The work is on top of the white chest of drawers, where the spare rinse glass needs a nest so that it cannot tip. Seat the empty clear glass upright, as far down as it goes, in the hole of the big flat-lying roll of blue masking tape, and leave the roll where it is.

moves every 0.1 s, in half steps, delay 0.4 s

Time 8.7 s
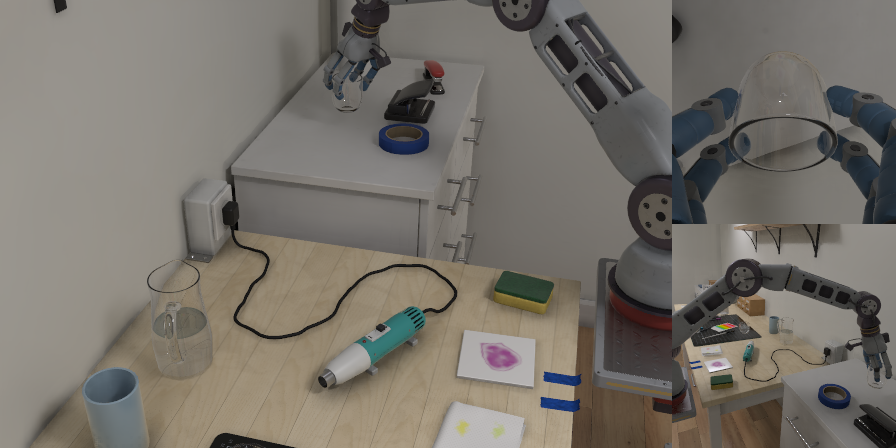C530 R506655688475593528425500434056t519463646i518535646m482533646r482465646e584582600

R574510450
R557520458
R536528475500502500500
R519526487
R508518497499502498500
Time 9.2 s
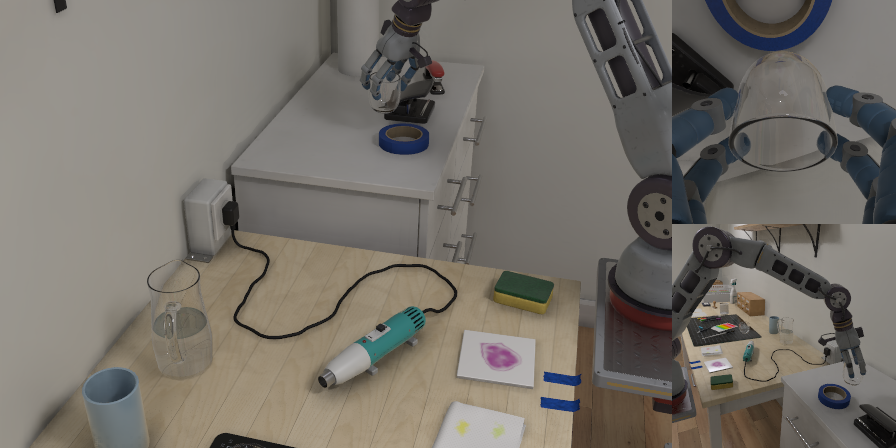C530 R527651673476592529423500436056t519463646i518535646m482533646r482465646e600563586

hold
hold
hold
R497510497
R496522495
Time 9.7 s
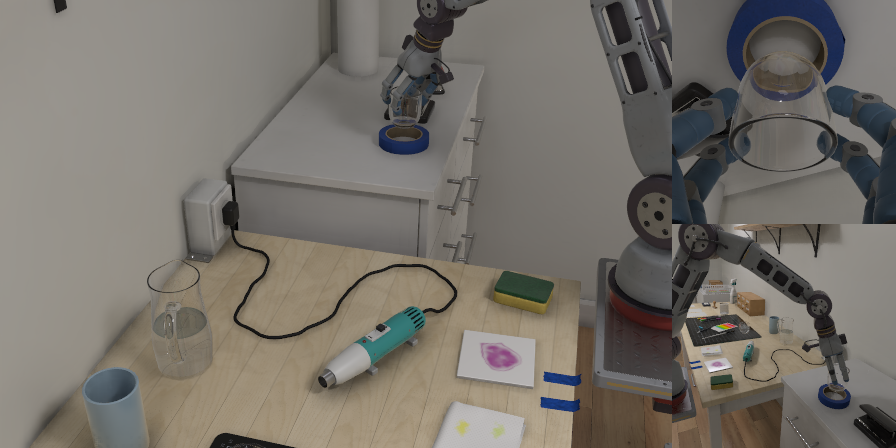C530 R536657667476592530422500437056t519463646i518535646m482533646r482465646e605560581

R497532497
R499534498
R499532498
R500524500
R500518500
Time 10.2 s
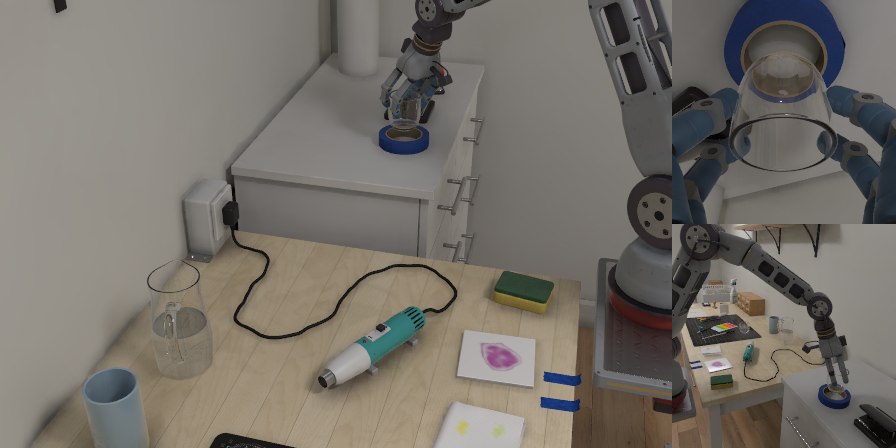C530 R536659666477593530422501437056t519463646i518535646m482533646r482465646e604560582

R500512500
R502506499
hold
R500500500
hold
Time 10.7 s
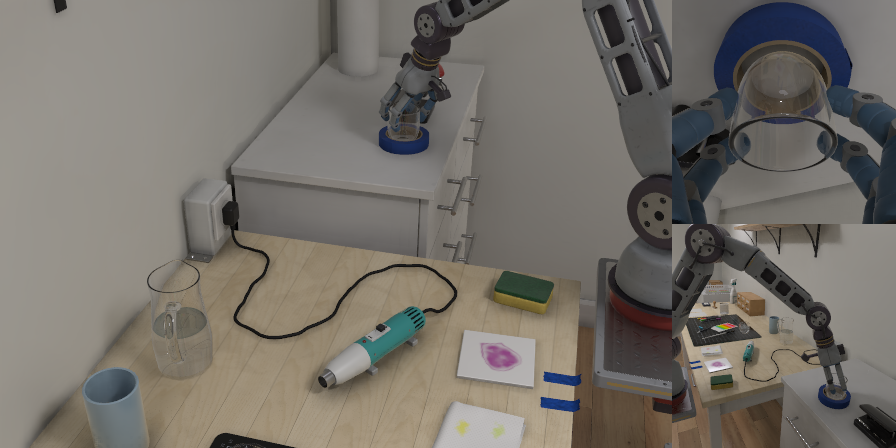C530 R536666666477593530422501437056t519463646i518535646m482533646r482465646e602562584

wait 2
Rt500507499i500489498m500490498r500511498
Rt500500499i500499500m500499500r500501500
Rt500499500i500501500m500501500r500499500
hold
Rt500499500i500501500m500501500r500499500
Ri500501500m500501500
Rt500495500i500505500m500505500r500495500
Rt500492500i500509500m500511500r500490500
Rt500492500i500509500m500511500r500489500
Rt500496500r500493500
